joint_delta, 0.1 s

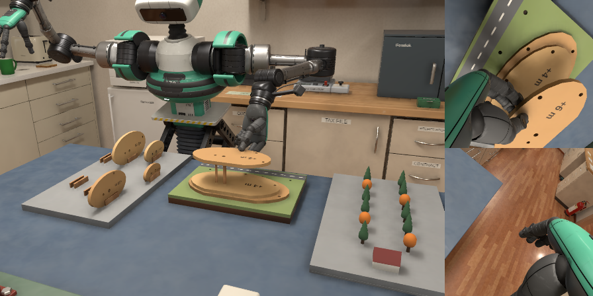R joints 118 86 -63 110 -89 97 -156, 431 -392 323, 0 -1 -100, 100 0 0, 96, tips 15 -12 123, 21 106 124, 4 106 125, -13 107 122, -28 104 102. L joints 102 100 -92 123 -99 51 7, 515 393 117, 93 -26 -25, 22 -13 97, 2, tips 17 -47 122, 22 -65 126, 4 -64 126, -10 -40 66, -21 -39 60. Torso joints 199. Base. Camera 1371 673 453, -87 -34 -35, -36 93 -2

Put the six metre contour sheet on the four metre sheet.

L494493497494499500507498t500487494i500508498m501506498r500500500l501500500 B500500500
